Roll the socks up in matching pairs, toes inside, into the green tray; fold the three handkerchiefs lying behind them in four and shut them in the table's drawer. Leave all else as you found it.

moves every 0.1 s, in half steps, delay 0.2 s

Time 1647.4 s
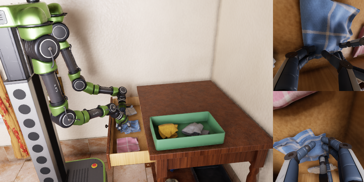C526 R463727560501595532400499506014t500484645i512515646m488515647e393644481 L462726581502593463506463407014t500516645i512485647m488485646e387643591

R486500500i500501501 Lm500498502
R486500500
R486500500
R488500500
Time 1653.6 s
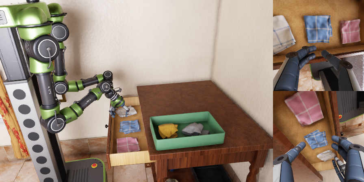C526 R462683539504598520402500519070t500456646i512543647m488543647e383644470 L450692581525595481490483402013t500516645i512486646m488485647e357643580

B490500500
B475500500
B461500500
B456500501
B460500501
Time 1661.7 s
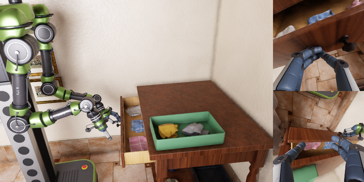C526 R446684493518588545454468583070t500456646i512543647m488543647e343640470 L454723583580559505481534408000t500507644i512500642m488497646e338643580

L576492504500500488500i500493505
L576492504500500488500
L574492503502500488500
L574492503502500488500
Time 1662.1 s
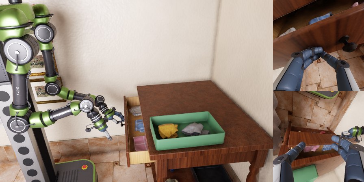C526 R446684493518588545454468583070t500456646i512543647m488543647e343640470 L462723584584554506483535408000t500508644i512501641m488498646e345644581

L572492503502500488500
L570490503502500488500
L568490502502498490500
L566490502502498490500i500491505
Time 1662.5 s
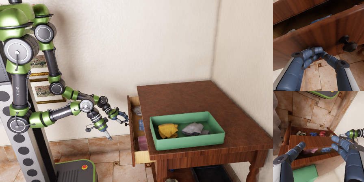C526 R446684493518588545454468583070t500456646i512543647m488543647e343640470 L470723584587550505485536408000t500508644i512502641m488498646e352644583

L562490502502498490500
L559490501t500500499
L556490503501500492500t500489494i500500502m500508496
L552488502501500492500t500478487i500508497m500517490
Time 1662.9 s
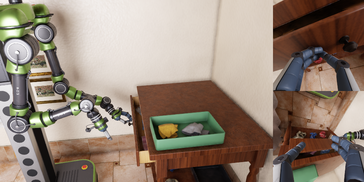C526 R446684493518588545454468583070t500456646i512543647m488543647e343640470 L476723585589546506487537408000t500508644i512502640m488498646e358644584

L550488502t500472483i500513495m500521488
L546490501501498494500i500513495
L544490503m500517489
Lt500477486
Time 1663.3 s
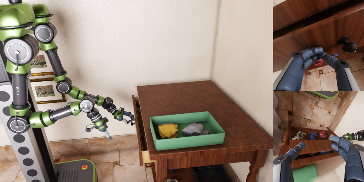C526 R446684493518588545454468583070t500456646i512543647m488543647e343640470 L481723585590543505487538408000t500504641i512503639m488501644e363644585

Li500512495
Lm500516490
Lt500477486i500513495
Lt500476486
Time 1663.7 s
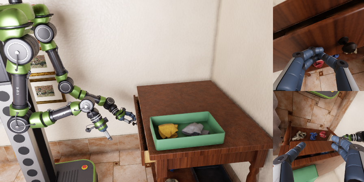C526 R446684493518588545454468583070t500456646i512543647m488543647e343640470 L484723585590542506488538408000t500502641i512504640m488502643e366644585

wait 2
L528490504
L532490505
L534490505
L536490505
L536490505
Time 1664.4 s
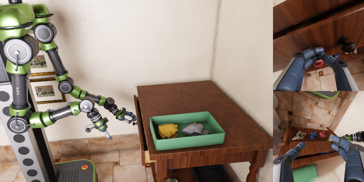C526 R446684493518588545454468583070t500456646i512543647m488543647e343640470 L484723584590543506488538408000t500501641i512505640m488502644e366644585

L538490506
L538490506
L538490506
L538490506
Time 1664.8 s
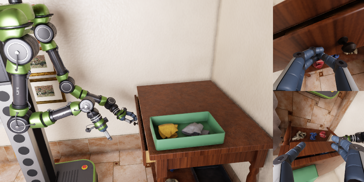C526 R446684493518588545454468583070t500456646i512543647m488543647e343640470 L486723585590543506488538408000t500501641i512505640m488502644e368643586

L538490506
L538490506
L538490506
L536490505
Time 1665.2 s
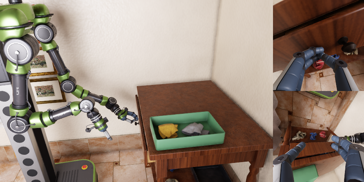C526 R446684493518588545454468583070t500456646i512543647m488543647e343640470 L488723585590543506488538408000t500501641i512505640m488502644e371643586

L536490505
L536490505
L538490506
L538490506
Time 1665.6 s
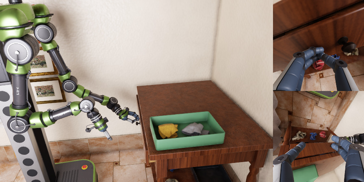C526 R446684493518588545454468583070t500456646i512543647m488543647e343640470 L490723585590543505488538408000t500501641i512505640m488502644e373642586

L538490506
L536490505
L536490505
L538490506
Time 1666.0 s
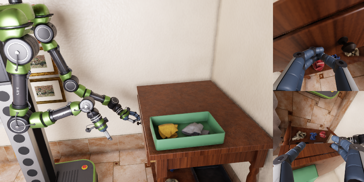C526 R446684493518588545454468583070t500456646i512543647m488543647e343640470 L492723585590543506488538408000t500501641i512505640m488502644e375642587

L538490506
L538490506
L536490505
L536490505
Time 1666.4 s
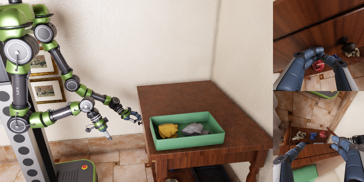C526 R446684493518588545454468583070t500456646i512543647m488543647e343640470 L494723585590543506488538408000t500501641i512505640m488502644e378641587

L536490505
L538490506
L536490505
L536490505
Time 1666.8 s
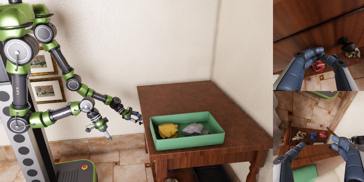C526 R446684493518588545454468583070t500456646i512543647m488543647e343640470 L496723585590542506488538408000t500501641i512505640m488502644e380640588

L536490505
L536490505
L536490505
L538490506
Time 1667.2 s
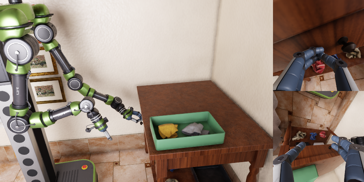C526 R446684493518588545454468583070t500456646i512543647m488543647e343640470 L498723585590542506488538408000t500501641i512505640m488502644e383639588

L540490506
hold
hold
L502502500500500500500
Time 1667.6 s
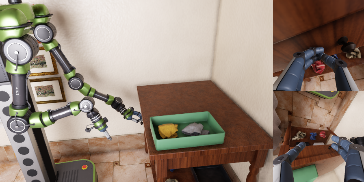C526 R446683493518588545454468583070t500456646i512543647m488543647e343640470 L498723585590543505487538408000t500500641i512505640m488502644e385639588

Lt500479487
hold
hold
hold
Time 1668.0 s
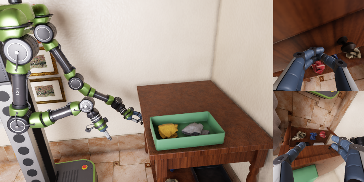C526 R446684493518588545454468583070t500456646i512543647m488543647e343640470 L498723585590542505487538408000t500499641i512506640m488502644e384639588

hold
L498498502
L488498500
L476498500
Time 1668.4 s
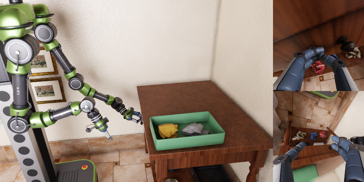C526 R446684493518588545454468583070t500456646i512543647m488543647e343640470 L498724585590543505487538408000t500499641i512506641m488502644e384639588

L462496498i500512493
L450494496
L444492497
L440490497
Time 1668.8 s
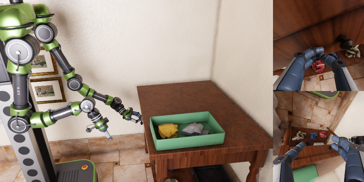C526 R446684493518588545454468583070t500456646i512543647m488543647e343640470 L496724585590543505487538408000t500499641i512505641m488502644e380640587

L438490499i500512493m500516490
L436488498501500504500t500494495i500499500m500503497
L436486498501500508500t500522504i500472506m500477503
L438484499502500512500t500543505i500457506m500461504
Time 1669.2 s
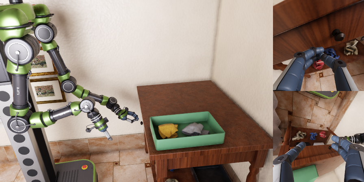C526 R446684493518588545454468583070t500456646i512543647m488543647e343640470 L487723585590543505487538408000t500499641i512505641m488502644e369643586

L439482499502502514500t500541505
L439480499502502514500t500531501i500469502m500471500
L439478499502502516500t500513499i500484499m500485499
L439474499502502516500
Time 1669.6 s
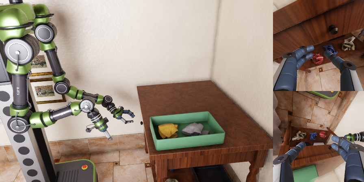C526 R446684493518588545454468583070t500456646i512543647m488543647e343640470 L477721584588548505485538409042t500532646i512472648m488472648e358644584

L441472499502502516500i500496499
L441470501504502517500
L441468501504500517500
L441464501504500517500
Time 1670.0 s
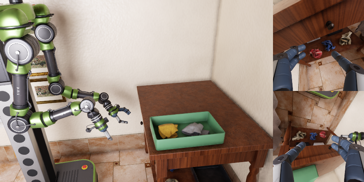C526 R446684493518588545454468583070t500456646i512543647m488543647e343640470 L468717584583555504480537409070t500544645i512457647m488457647e348644582

L443464501502500516500
L443462501502502516500
L445460502502502516500
L445458500502502516500
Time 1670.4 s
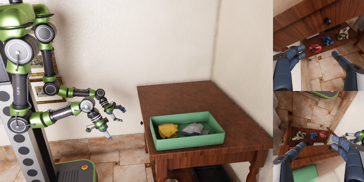C526 R446684493518588545454468583070t500456646i512543647m488543647e343640470 L459712584578563505477536410070t500544645i512457646m488457647e340643580

L447458500502502516500
L453460501502502514500
L459464502502502512500
L467468501502500510500
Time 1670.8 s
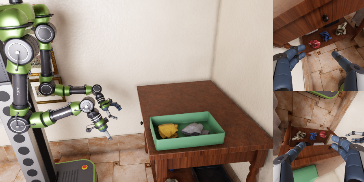C526 R446684493518588545454468583070t500456646i512543647m488543647e343640470 L451706584572569505473535410070t500544645i512457646m488457647e333642579

L473476502503500509500
L484484502
hold
L496496501
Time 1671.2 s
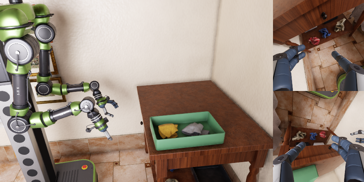C526 R446684493518588545454468583070t500456646i512543647m488543647e343640470 L445701585568574505470534411070t500544645i512457646m488457647e330641577

hold
hold
hold
hold
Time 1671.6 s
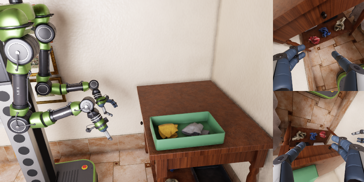C526 R446684493518588545454468583070t500456646i512543647m488543647e343640470 L444701585567574505469534411070t500544645i512457646m488457647e329641577

hold
L498498500
hold
hold
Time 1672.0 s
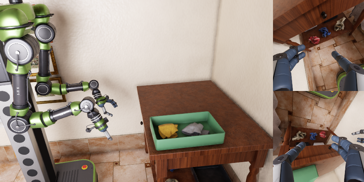C526 R446684493518588545454468583070t500456646i512543647m488543647e343640470 L444701585567574505469534411070t500544645i512457646m488457647e329641577

hold
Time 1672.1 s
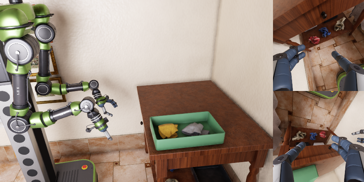C526 R446684493518588545454468583070t500456646i512543647m488543647e343640470 L444700585567574505469534411070t500544645i512457646m488457647e329641577

L498500500
done
